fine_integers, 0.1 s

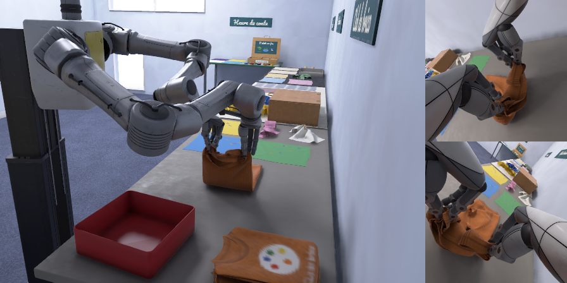R 639 -139 174, -1 0 -100, 28 96 0, 1, tips 17 39 135, 25 54 136, 6 56 136, -11 52 132. L 526 -107 177, -1 -1 -100, -86 -50 1, 0, tips 17 -42 135, 26 -55 136, 5 -54 135, -11 -52 131. Base. Camera 458 -1225 586, 6 94 -33, 100 -5 3
63851,-13938,17434,-4368,-31062,26,67,1651,3855,13481,2454,5448,13579,558,5638,13561,-1122,5187,13173,52567,-10741,17714,27141,-15596,10,0,1702,-4156,13461,2582,-5460,13589,518,-5387,13453,-1124,-5159,13092,0,0,0

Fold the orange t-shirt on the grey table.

64630,-11918,18722,-4454,-31069,130,0,2110,7318,11904,2003,3463,12646,545,4551,12972,-1123,5270,13171,53422,-8605,19060,27217,-15438,-78,32,2138,-7498,11815,1996,-3483,12684,535,-4546,12993,-1124,-5193,13133,0,-1,1
